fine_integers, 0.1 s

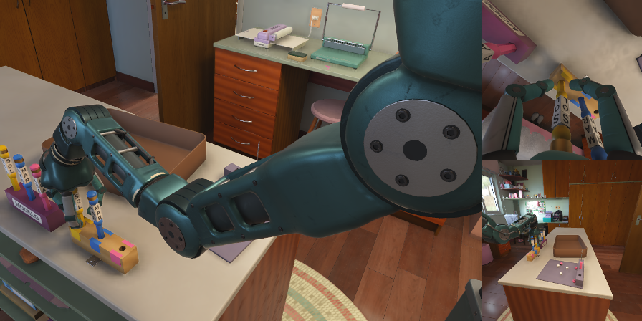R 609 -201 81, 0 -1 -100, -100 2 0, 30, tips 0 -24 152, 20 12 152, -20 12 152. Base. Camera 158 244 614, 20 -80 -56, -96 -28 6
60877,-20116,8090,21978,-22401,74,3035,0,-2369,15232,2026,1169,15217,-2021,1167,15178,0,0,0

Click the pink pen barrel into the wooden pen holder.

60867,-20117,9625,21980,-22403,81,3088,0,-2435,15243,2089,1186,15218,-2058,1173,15268,2,1,0
